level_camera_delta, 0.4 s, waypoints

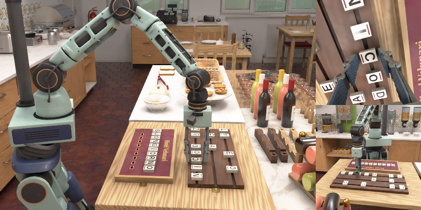R 131 595 1162, 0 100 0, -100 0 8, 47. Base. Camera 629, 0 33 95, 100 1 0

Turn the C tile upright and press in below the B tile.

R500502500500500500477 B500500500
